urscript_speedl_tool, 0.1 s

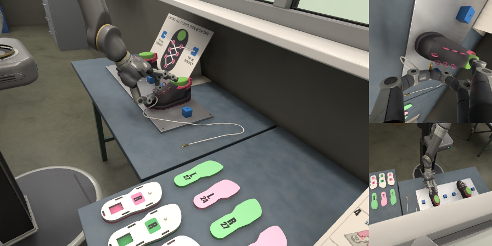R -75 441 784, 55 80 24, 51 -54 67, 0, tips 0 -12 158, 30 100 175, 0 8 161, -30 98 175. Base. Camera 532, 5 58 81, 100 -9 0

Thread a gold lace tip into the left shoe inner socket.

speedl(in_tool([-0.004, 0.014, 0.034, 0.02, -0.13, -0.12]), a=5)
rq_move(255)
set_thumb([0.000, 0.000, 0.000])
set_index([0.000, 0.000, 0.000])
set_middle([0.000, 0.000, 0.000])
set_ring([0.000, 0.000, 0.000])
set_base([0.000, 0.000, 0.00])
